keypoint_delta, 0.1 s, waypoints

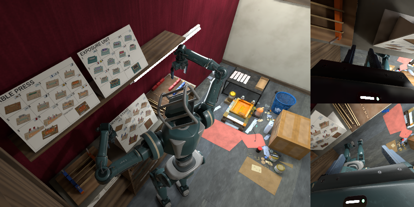R 165 932 1135, 0 100 0, 84 0 54, 110. L -337 1236 723, -1 100 0, 63 1 78, 38. Base. Camera 1430, -1 74 67, 100 1 0

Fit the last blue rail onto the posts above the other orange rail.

R500500500 L546500559503498503503500503 B500501500
